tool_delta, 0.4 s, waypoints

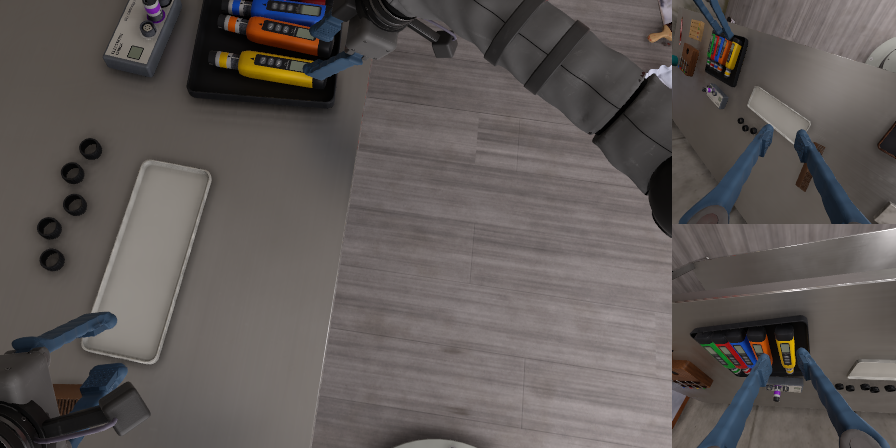R -15 709 502, -47 86 21, -15 16 -98, 40. L -214 581 83, 6 86 51, 14 50 -85, 34. Camera 798, 1 94 34, 100 -1 0

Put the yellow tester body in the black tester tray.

R479493423499500500500 L500500500500500500500
